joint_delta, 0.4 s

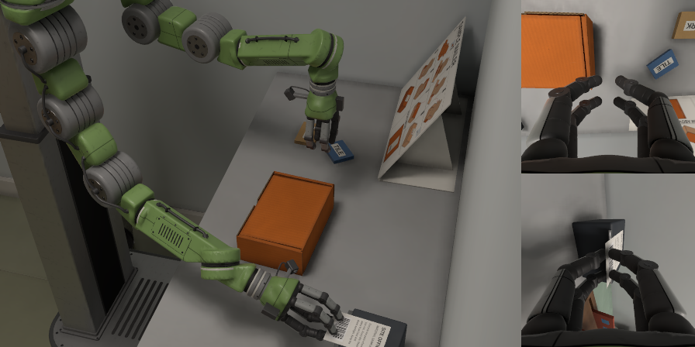R joints 22 5 16 63 53 -24 -45, 693 -378 78, 93 -10 -34, 34 -4 94, 0, tips 18 -7 147, 18 8 148, -18 8 147, -18 -8 147. L joints -13 7 67 31 49 -133 -33, 568 80 165, 1 0 -100, 9 100 0, 18, tips 19 17 147, 18 -17 146, -18 -17 146, -18 17 147. Torso joints 743. Base. Camera 867 -1279 1253, -24 72 -65, 96 29 -4

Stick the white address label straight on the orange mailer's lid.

R500501500499500501500500t500511494i500483490m500485492r500514492 L500500500500500500500499t500500500i500500500m500500500r500500500 B500500500
